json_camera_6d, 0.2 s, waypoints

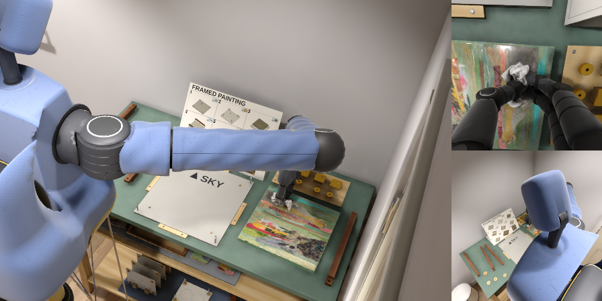R 229 178 2027, -6 72 69, 45 -60 66, 0, tips 0 -10 177, 15 3 178, -15 4 178. Base. Camera 1571, 5 -72 -70
{"arm": {"position": [0.229, 0.178, 2.027], "rotation": [-0.889, -0.352, 0.291, 0.453, -0.601, 0.658], "gripper": 0.000, "thumb": [0.000, -0.010, 0.177], "index": [0.015, 0.003, 0.178], "middle": [-0.015, 0.004, 0.178]}, "base": [0.000, 0.000, 0.000]}

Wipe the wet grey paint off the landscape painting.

{"arm": {"position": [0.248, 0.165, 2.048], "rotation": [-0.890, -0.349, 0.293, 0.453, -0.603, 0.656], "gripper": 0.000, "thumb": [0.000, 0.011, 0.167], "index": [0.015, -0.012, 0.170], "middle": [-0.015, -0.012, 0.170]}, "base": [0.000, 0.000, 0.000]}
